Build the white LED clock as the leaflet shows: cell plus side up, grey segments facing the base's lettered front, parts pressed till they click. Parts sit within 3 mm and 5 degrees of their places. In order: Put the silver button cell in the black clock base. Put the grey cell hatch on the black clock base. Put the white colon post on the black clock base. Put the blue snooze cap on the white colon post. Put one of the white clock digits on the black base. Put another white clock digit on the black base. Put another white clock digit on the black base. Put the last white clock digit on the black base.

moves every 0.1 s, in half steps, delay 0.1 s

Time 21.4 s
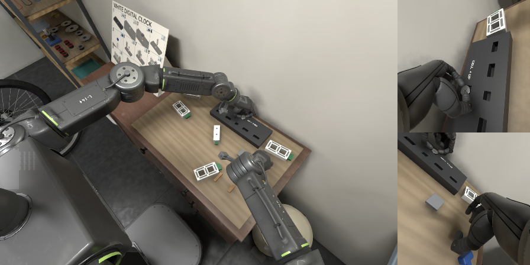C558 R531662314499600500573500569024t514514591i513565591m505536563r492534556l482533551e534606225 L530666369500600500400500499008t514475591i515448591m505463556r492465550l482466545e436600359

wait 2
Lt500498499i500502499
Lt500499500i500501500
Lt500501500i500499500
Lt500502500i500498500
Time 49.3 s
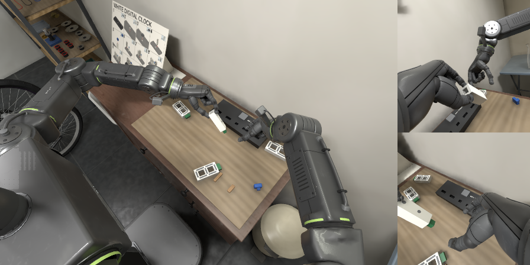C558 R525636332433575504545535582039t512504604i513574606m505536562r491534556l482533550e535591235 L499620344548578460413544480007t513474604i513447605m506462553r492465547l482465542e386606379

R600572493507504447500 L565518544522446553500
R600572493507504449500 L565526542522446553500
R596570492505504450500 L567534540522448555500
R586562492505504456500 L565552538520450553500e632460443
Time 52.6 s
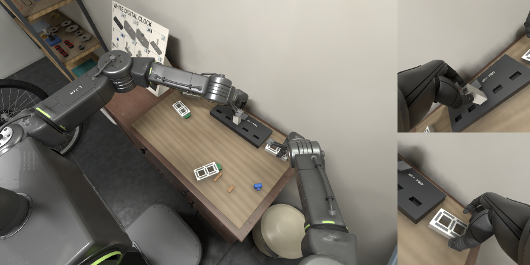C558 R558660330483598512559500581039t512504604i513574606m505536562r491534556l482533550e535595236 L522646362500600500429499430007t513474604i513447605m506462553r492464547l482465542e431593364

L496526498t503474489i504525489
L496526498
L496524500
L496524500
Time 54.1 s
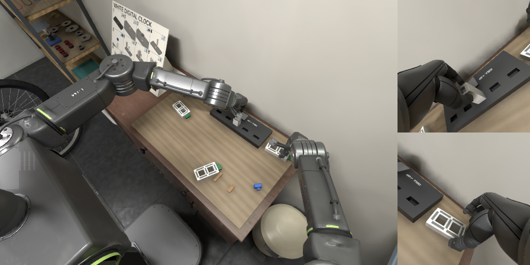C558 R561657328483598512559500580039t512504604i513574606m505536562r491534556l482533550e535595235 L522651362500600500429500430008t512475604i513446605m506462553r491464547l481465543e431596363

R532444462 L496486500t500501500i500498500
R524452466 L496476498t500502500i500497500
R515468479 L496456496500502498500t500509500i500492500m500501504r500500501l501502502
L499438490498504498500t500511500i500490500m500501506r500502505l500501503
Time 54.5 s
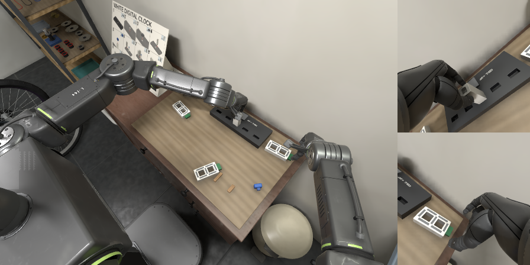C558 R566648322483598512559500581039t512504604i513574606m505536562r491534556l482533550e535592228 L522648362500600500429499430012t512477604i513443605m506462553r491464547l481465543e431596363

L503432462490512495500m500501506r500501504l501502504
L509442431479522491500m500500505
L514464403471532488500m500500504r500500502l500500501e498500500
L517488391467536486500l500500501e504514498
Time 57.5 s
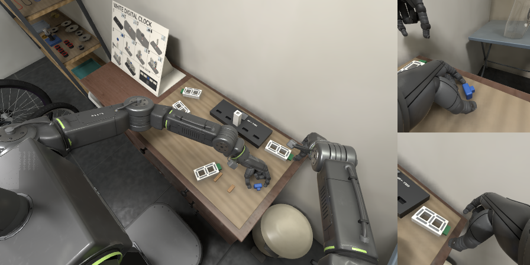C558 R567648321483598512559500580039t512504604i513574606m505536562r491534556l482533550e535592227 L533668300504581441400499493025t512487604i513436605m506464562r491467556l482467550e437624349

Lt500495500i500505500
L496496500t500496500i500505500
L496494500t500496500i500505500
L496490500t500496500i500505500
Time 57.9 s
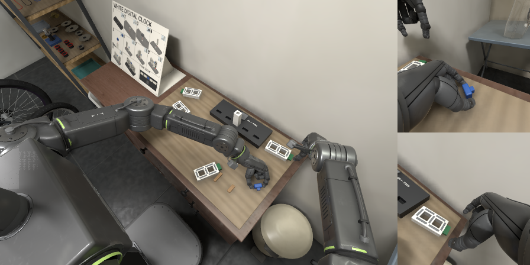C558 R567648321483598512559500580039t512504604i513574606m505536562r491534556l482533550e535592227 L533668300504581441400499493016t512481604i513442605m506464562r491467556l482467550e437624349

L496484500t500496500i500505500
L496462500t500498499i500503499
L496436504504502498500t501492498i501509497m500500499r500500498l500500499
L493412520516506495500t501485496i502514495m500500497l500500498
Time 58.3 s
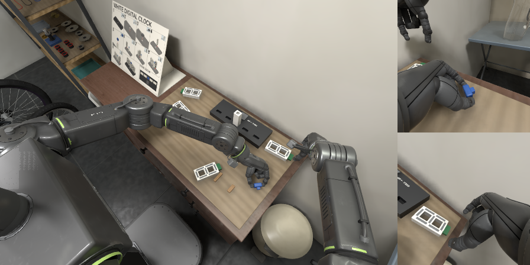C558 R567648321483598512559500580039t512504604i513574606m505536562r491534556l482533550e535592227 L533664300504581441400500493014t512480604i513444605m506464562r491467556l482467550e437623349

L489400541531514488500t502483495i503515495r500500497e500426536
L484400561545520483500m500500497l501500498
R494494500 L481408573557526478500m500500497r500500498l501499498
R474478506506494494500 L479426580561528478500r500500498
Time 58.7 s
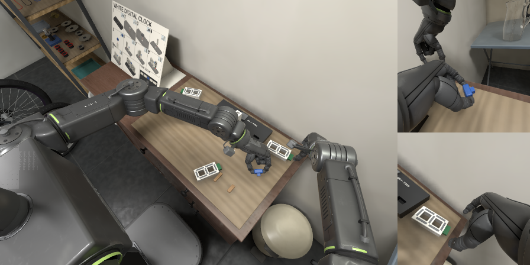C558 R567648321483598512559500581039t512504604i513574606m505536562r491534556l482533550e535592227 L532648308506590457400508501011t513478604i514445605m506463559r491467553l482467547e437612356

R453458511511488485500e499482482 L477444582563530478500i501515495m500500497r500500498l500500498
R427436519518480477500e496472466 L477460582565528478500
R409432524522476470500e496476468 L477466582565528476500m500500497r500500498l500500498
R400466527526472468500 L477470582565528476500
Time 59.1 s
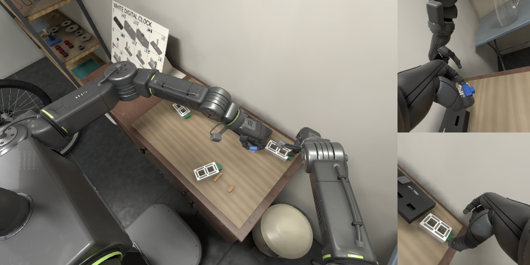C558 R559640324491598518553489584039t512504604i513574606m505536562r491534556l482533550e535589224 L529639323515599492404516523012t513478604i513445605m506463555r492467551l482466545e432601362

R398514527526472468500 L478472584563528478500
R404560526524472472500 L478474584563528478500m500499499r500499498l500499499e458466531
R411582524522476474500 L478476584565528478500e456466529
R425584519519480479500 L475486582565528478500
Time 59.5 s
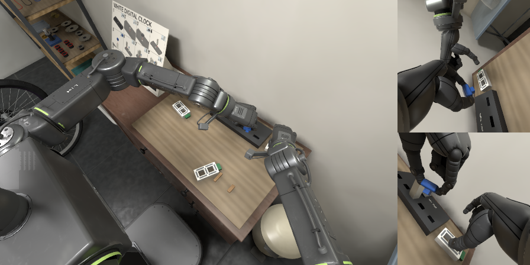C558 R543643329505595532535468588039t512504604i513574606m505536562r491534556l482533550e534592220 L526634339530592525412516545012t513478604i513445605m506463553r492466548l482466544e425595368

R441570514515484483500 L475498582565528478500
R462542509509490489500 L475514582563528478500
R482520503 L477528578559526478500
L482544559543520483500
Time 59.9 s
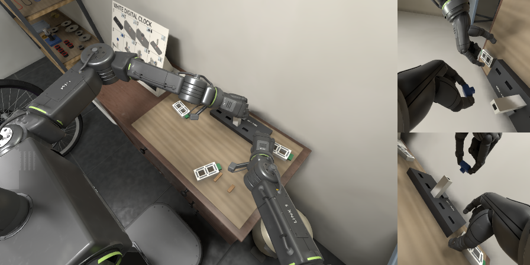C558 R534654331511591540524459588039t512504604i513574606m505536562r491534556l482533550e534604221 L523634354548572551423506564012t513478604i513445605m506462553r492466548l482465543e416593373

L488552537527512490500
L493540516514506495500
L496522506
hold
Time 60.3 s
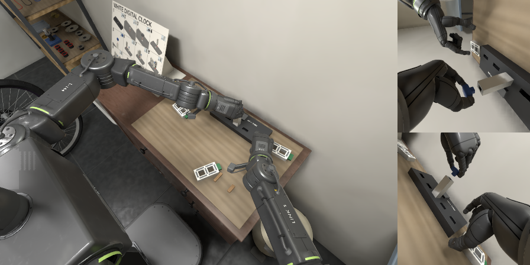C558 R534654331511591540523458588039t512504604i513574606m505536562r491534556l482533550e534605221 L521641361556559558428500570012t513478604i513445605m506462553r492466548l482465543e411599375

hold
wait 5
L500498498
hold
hold
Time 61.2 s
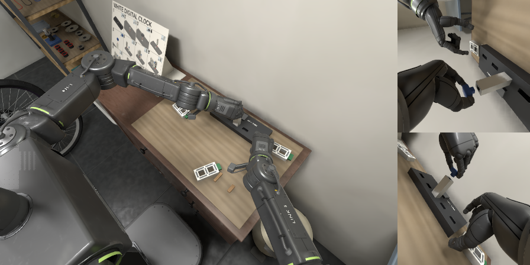C558 R534654331511591540523458588039t512504604i513574606m505536562r491534556l482533550e534605221 L521641361556559558428500570012t513478604i513445605m506462553r492466548l482465543e411600375

Lt500484496r500499499l500500499
L496498500
L496502500502502500500
L496510500506504502500
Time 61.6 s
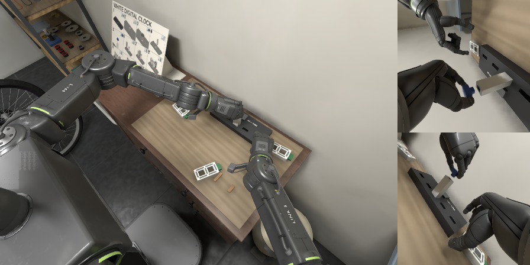C558 R534654331511591540523458588039t512504604i513574606m505536562r491534556l482533550e534605221 L521641361556559558428500570012t512479604i513445605m506462553r492465547l482465543e411600375

L498514500
L498512500504502502500
L498508498
L496508498
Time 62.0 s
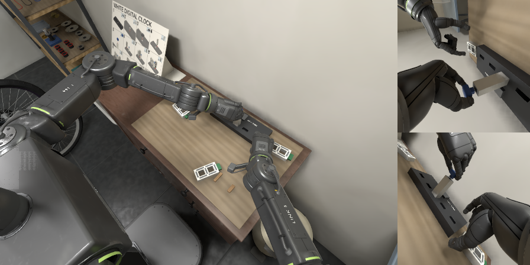C558 R534654331511591540523458588039t512504604i513574606m505536562r491534556l482533550e534605221 L521643361557558558430497571012t511479604i513445605m506462553r492465547l481465542e412600375

hold
L498504500
hold
L498500500
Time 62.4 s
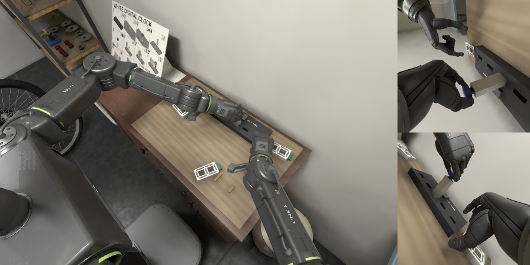C558 R534654331511591540523458588039t512504604i513574606m505536562r491534556l482533550e534605221 L521644361557558558430497571012t511478604i513445605m506462553r492465547l481465542e412601374

hold
Lt503484495r500499500
L498502500t504477492i504522492
L498508500t504475491i505524490
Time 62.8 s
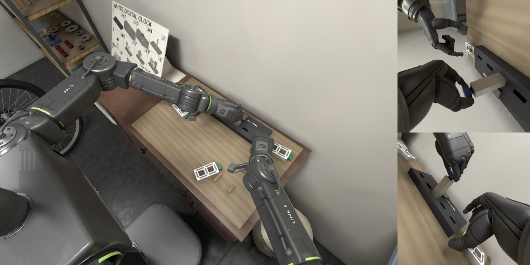C558 R534654331511591540523458588039t512504604i513574606m505536562r491534556l482533550e534605221 L521645361557558558430497571012t512478604i513445605m506462553r492465547l481465542e412601374

L498512500t503474491i504525490
L498516498
L498518500t503474490
L498520500
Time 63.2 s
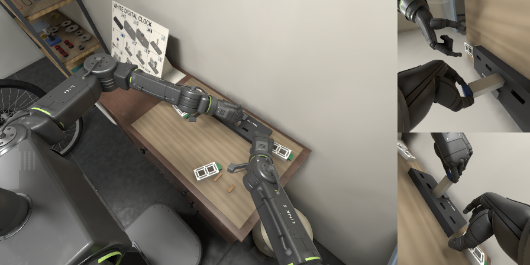C558 R534654331511591540523458588039t512504604i513574606m505536562r491534556l482533550e534605221 L521646361557558559430497571011t511478604i513446605m506462553r492464547l481465542e412602374

hold
L500518500
hold
L500516502t508474491
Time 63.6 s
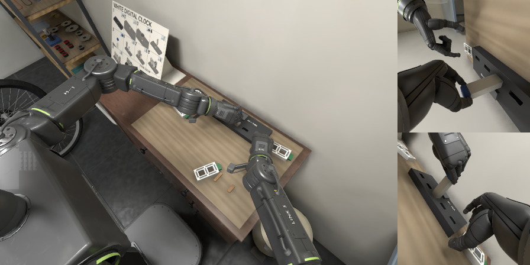C558 R534654331511591540523458588039t512504604i513574606m505536562r491534556l482533550e534605221 L521647361557557559430497571011t509478604i513445605m506462553r492464547l481465542e412603374

L500514502
hold
Lt507474491i505525489
hold
R510502501496504504500 L500512502t503487497i502513496
R530506502491510513500 L500510502t501500500i500500501
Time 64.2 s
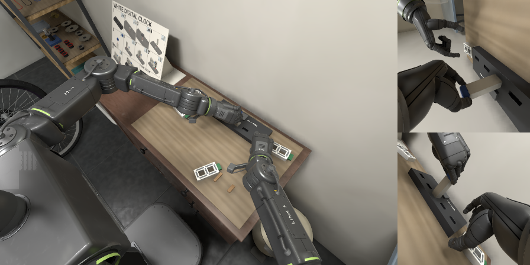C558 R534654331511591540523458588039t512504604i513574606m505536562r491534556l482533550e534605221 L521647361557557559430497571011t508478604i513445605m506462553r492464547l481465542e412604374

R554512500482518523500 L500506502t501501500i500499500
R574514499474526532500 L500496500t501502500i500498500
R582514497470532536500 L496486496t500502500i500498500
R584512496470534536500 L491482493t500502500i500497500
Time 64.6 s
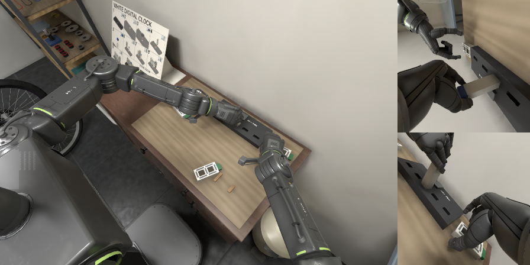C558 R544657331501596529538473588039t512504604i513574606m505536562r491534556l482533550e534601225 L521648361557558559430497571015t508480604i512444605m506462553r492464547l481465542e412604374

R578512499472532534500 L487474487t502507500i500493500m500501503r500500502l501501502
R568510499476526530500e500476558 L479466479t503505501m500501506r500501503l501501504
R546506499483518521500 L468452474494500498500i500495500m500501506r500502506l500501503
R524502498491510511500 L454440473484498497500t502501500m499500505l500501505
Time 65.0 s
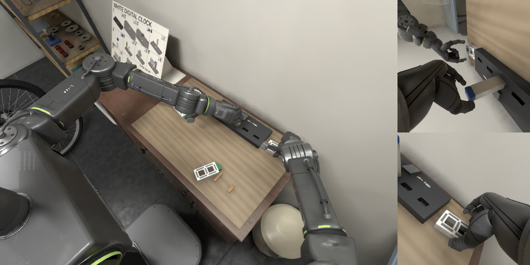C558 R557660331486598515556496582039t512504604i513574606m505536562r491534556l482533550e535595234 L519644359557558558430497571023t510486604i512437605m506464557r492465549l482466545e410602375

L449436479472498496500m499500504r500500503
L447442491460496495500t501500500r500500502
L454452503456496495500r500500502
L462464509460496495500l500500501
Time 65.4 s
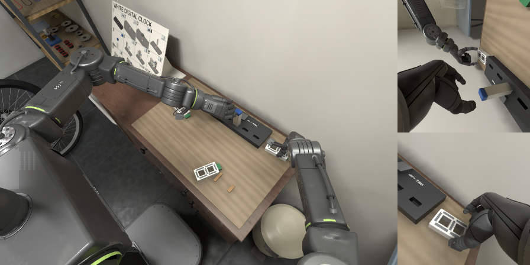C558 R558660330483598512559500581039t512504604i513574606m505536562r491534556l482533550e535594236 L511634355557566549429511569024t512486604i512436605m505464562r492466554l482467549e403598378

L474474506470498496500
L484484503
hold
hold
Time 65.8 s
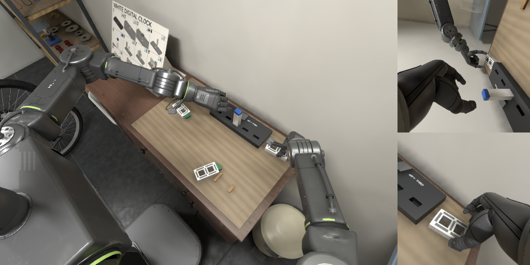C558 R558660331483598512559500581039t512504604i513574606m505536562r491534556l482533550e535594237 L507630356558572538428524565024t512486605i512435605m505464562r492466555l482467550e395596379

hold
hold
hold
L498502498
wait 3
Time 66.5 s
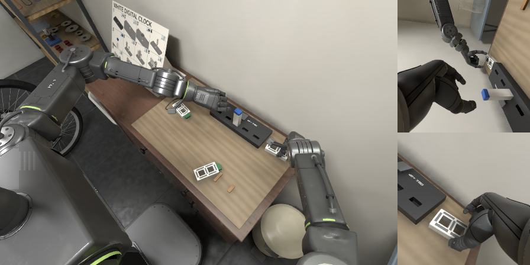C558 R558660331483598512559500581039t512504604i513574606m505536562r491534556l482533550e535594237 L507630356558572538428524565024t512486605i512435605m505464562r492466555l482467550e395596379

R498514500
R498530500500502500500
R498540498
R498538498
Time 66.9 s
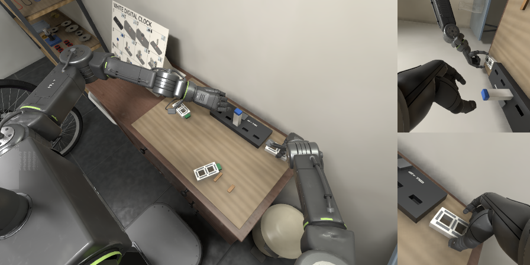C558 R558663331483598512559500581039t512504604i513574606m505536562r491534556l482533550e535595237 L507630356558572538428524565024t512486605i512435605m505464562r492466555l482467550e395596379

R498524498
hold
R498502498
hold
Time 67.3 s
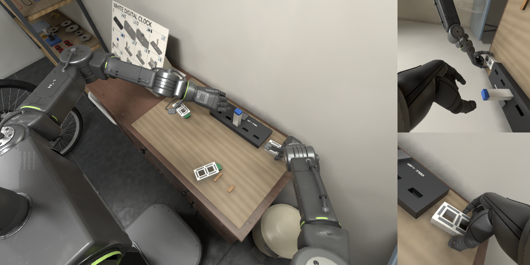C558 R558667331483598512560500580039t512504604i513574606m505536562r491534556l482533550e534597238 L507630356558572538428524565024t512486605i512435605m505464562r492466555l482467550e395596379

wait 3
Rt500506500i500496500 L484486501486498499500t501498500i500502500
R500498498 L470474506470498496500t501492499i501507499m500500499l501500499
Ri500496500 L456460509451496493500t500498500i500502500m500500501l501500500
R496496500t500504500i500496500 L447452512441496492500t501492499i501508499m500500499r500500499l500500499
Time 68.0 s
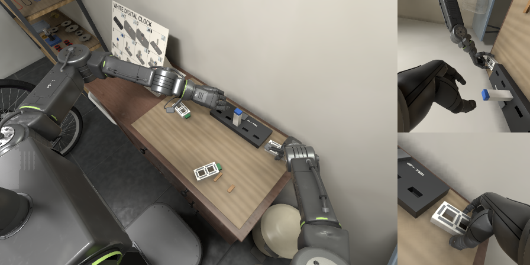C558 R559668330483598512560500580034t513508604i513571606m505536562r491534556l482533550e534598238 L505628356558574533428529563021t513484604i513438605m505464562r492466555l482467550e392595380

R496496500t500504500i500496500 L443448514435494492500t500502500i500498500m500500501r500500501l500500501
R496494500t500504500i500496500 L441446514433494492500
R498492498t500504500i500495500 L443444514431492491500r500500501
R498484498t500504500i500495500 L441446512431494491500
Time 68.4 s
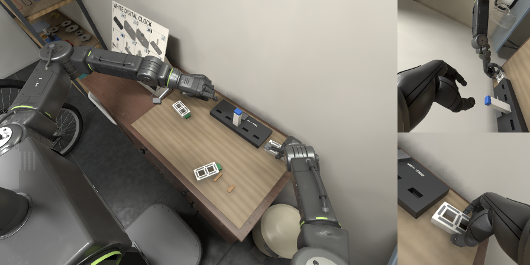C558 R558667331483598512560500580027t512512604i513567606m505536562r491534556l482533550e534597238 L496620358561579507428552546018t513482604i513439605m505464562r492466555l482467550e380592380

R496460500t500502500i500497500 L443448512433494490500
R490432503500498502500t501509499i501491499m500500499r500500498l500500499 L443450512437496492500
R467414512503492510500t501516497i502485497m500500497l500500498 L451458509445496492500
R439410524507484520500t501517497i502484497r500500497e500472498 L460466507455496493500
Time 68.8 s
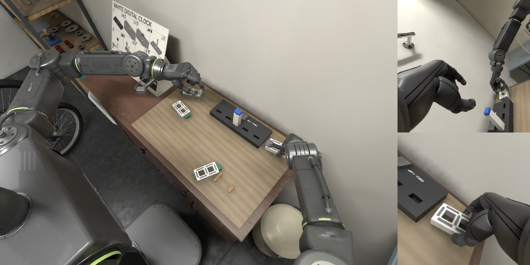C558 R558662331483598512560500580025t512513604i512565606m505536562r491534555l482533550e535595237 L486611359566573480430569519020t513483604i513438605m505464562r492466556l482467550e368599379

R414420534510478529500t501518496i502482496m500500497l501500498e498480504 L476480502472498496500
R400428541512474535500t501518497m500500497r500500498l501500498 L488490501
R395434543513472539500r500500498
R391434545513472539500m500500497r500500498l500500498
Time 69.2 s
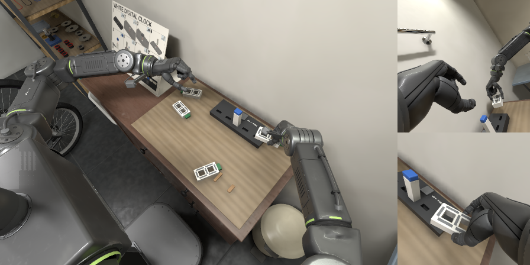C558 R545648336468594514550504586024t512514604i513564605m505536558r492534553l483533547e535591237 L481607360568565467432573503020t513483604i513438605m505464562r492466556l482467550e362603377

R389436546513472539500
R389436546513472539500m500500498r500500498l500500498
R389436546515472539500e493516547
R389436546515472539500t502518496m500501498r500500498l500501498
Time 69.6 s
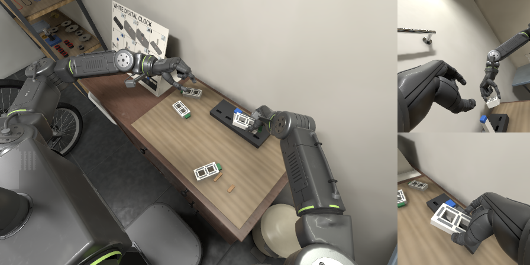C558 R526636344446583513534507594024t512514604i513564605m505536555r492534550l482533545e534593241 L481606360568565467432573503020t513483604i513438605m505464562r492466556l482467550e362603377

R391438545515472539500
R395442545513474537500
R408450538510476533500r500501499l500501499
R424458531510482527500
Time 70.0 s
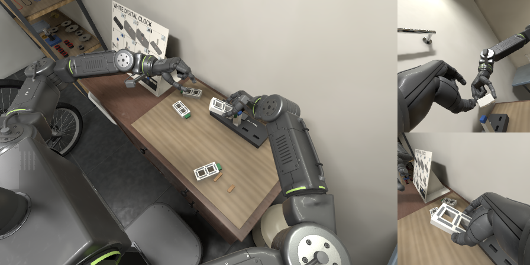C558 R507625352427568509517505598024t512514604i513564605m505537553r492534549l482534543e532596250 L481606360568565467432573503020t513483604i513438605m505464562r492466556l482467550e362603377

R451472517507488518500
hold
Rr500501499
hold
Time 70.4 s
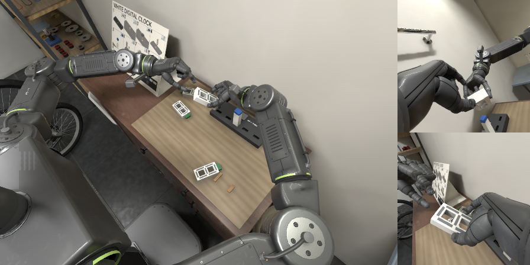C558 R497619356419559504508503600024t512514604i513564605m505537553r492535548l482535543e530599256 L481606360568565467432573503020t513483604i513438605m505464562r492466556l482467550e362603377

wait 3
R500500496 L500498496
R502500496 L502498494
hold
hold
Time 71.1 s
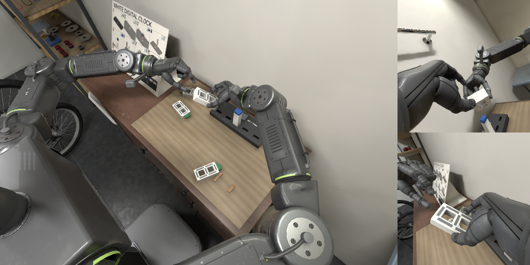C558 R497620356419558505508503600024t512514604i513564605m505537553r492535547l482535542e530599256 L481606360568565467432573503020t513483604i513438605m505464562r492466556l482467550e362603377

L500498498
hold
hold
L505514492501500492500
L513530485501498484500
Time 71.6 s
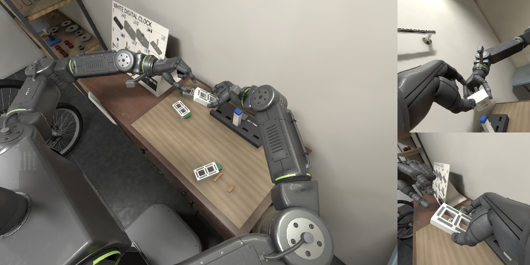C558 R497620356419558505508503600024t512514604i513564605m505537553r492535547l482535542e530600256 L481606360568565467432573503020t513483604i513438605m505464562r492466556l482467550e362603377

L523538480501498484500
L527536482499498488500
L521522487
L511512491
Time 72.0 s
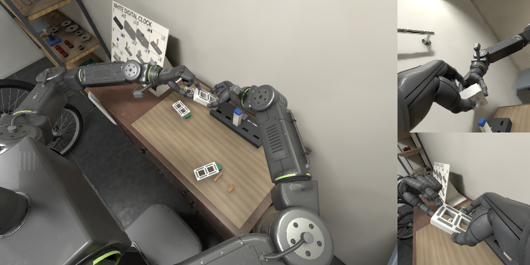C558 R497620356419558505508503600024t512514604i513564605m505537553r492535547l482535542e530600256 L485612357574559467438579503020t513483604i513438605m505464562r492466556l482467550e365611376

hold
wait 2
Lt500497500i499502500
R502500496t502517497i501483497r499501500 L502498498t500495500i499504500
hold
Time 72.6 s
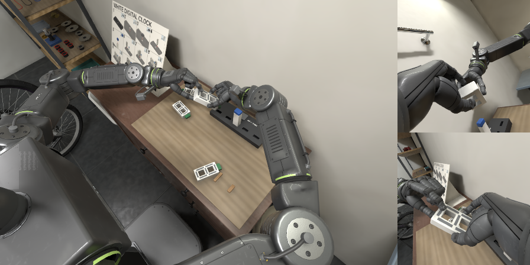C558 R497620356419558505508503600024t512514604i513564605m505537553r492535547l482535542e530600256 L486613357574559467439579503020t513483604i513438605m505464562r492466556l482467550e367613376

R504500496 L504500496t500496500i500504500
Lt500497500i500504500
L504500496t500497500i500504500
Lt500497500i500504500
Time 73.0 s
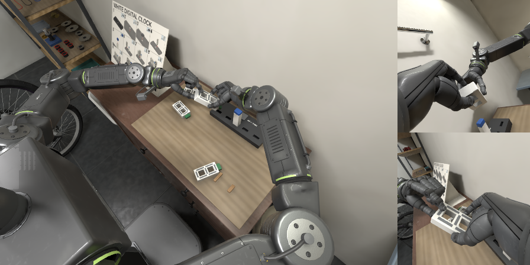C558 R498620355419558505508503600024t513514604i512564606m505537553r491536547l482535542e530600255 L487614357574559467439579503012t513478604i513442605m505464562r492466556l482467550e367613376

R500498498 Lt500497500i500504500
Lt500497500i501504500
Lt500501500i500501500
Lt500495498i501506498m500499499r500500499l500500499
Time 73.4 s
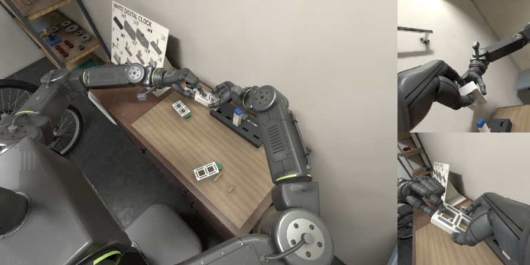C558 R498620355419558505508503600024t513514604i512564606m505537553r491536547l482535542e530600255 L487614357574559467439579503008t513476604i513445605m505464562r492466556l482467550e367613376

Rt501512498i502488498 Lt501489497i501511497m500500498r500500497l500500498
Rt500504500i501496500 Lt501485495i502513495m500500497
R502498498t500499500i500501500 Lt501486496l501500498
Rt500499500 Lt501486496i502513496m500500497r500500498l501499498
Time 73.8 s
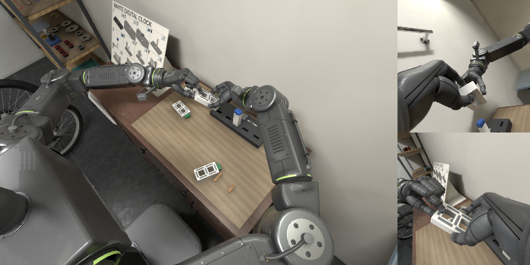C558 R498620355419558505508503600025t513514605i512565606m505537553r491536547l482535542e530600255 L487614357574559467439579503007t513475604i513447605m505464560r492466553l482467549e367613376

R504496496t500498500i500502500 Lr500500498
R508492495t500498500i500502500 Lm500500497r500500498l500500498
R516488495t500495500i500506500m500500501r500499501l500500501e500490504 Lr500500498l500500498
R532476494t500493500i500507500m500499505r500500503l500499503
